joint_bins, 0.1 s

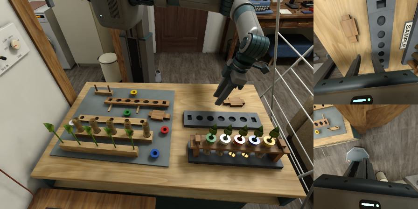R joints 126 38 -84 127 129 -94 92, 374 -141 1259, 0 0 -100, 0 -100 0, 2. L joints 115 97 -120 80 103 -84 -88, 391 725 949, 7 -25 -96, 94 33 -2, 40. Torso joints 748. Base. Camera 998 744 1485, -62 -33 -71, -43 90 -5

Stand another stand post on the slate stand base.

128 128 128 128 128 128 128 12 123 121 124 124 147 135 121 79 128 128 128 128
